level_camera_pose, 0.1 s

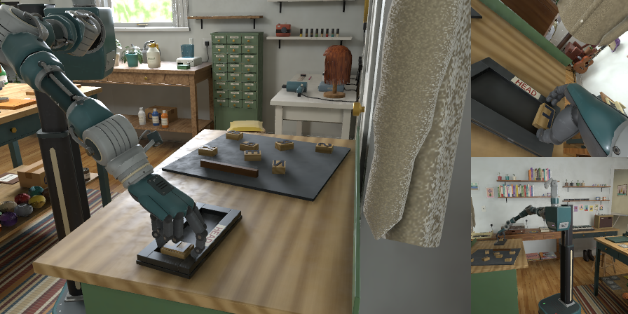R -109 395 611, 4 100 -3, 91 -5 -40, 60, tips 15 10 125, 24 85 126, 6 85 126, -10 40 60, -22 41 54. Base. Camera 429, 0 35 94, 100 1 0
R473599403504600497591495460060t500500500i500500500m500500500r500500500l500500500 B500500500

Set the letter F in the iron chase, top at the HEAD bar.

R473597403504600497591495460063t500498500i500501500r500500502l501499504
